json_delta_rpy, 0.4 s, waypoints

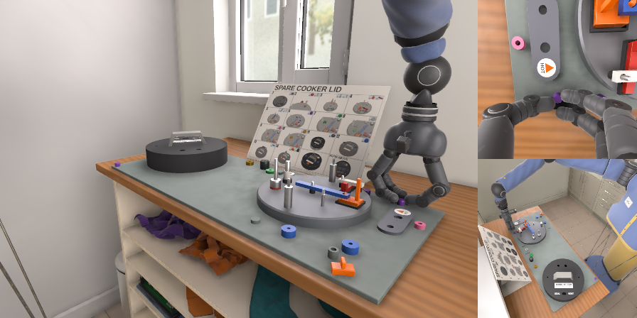R 942 -335 13, -1 3 -100, -26 96 3, 4, tips 0 -15 158, 15 15 160, -15 8 158. Base. Camera 362 -701 278, 43 86 -27, 89 -45 -1

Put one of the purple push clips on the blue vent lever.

{"arm": {"position": {"x": 0.1, "y": -0.4, "z": 9.1}, "rotation": {"roll": 0.0, "pitch": -0.1, "yaw": 0.0}, "grip": 0.00, "thumb": {"thumb_x": 0.0, "thumb_y": 3.3, "thumb_z": -2.1}, "index": {"index_x": 0.0, "index_y": -4.4, "index_z": -2.1}, "middle": {"middle_x": 0.0, "middle_y": -0.3, "middle_z": -0.2}}}
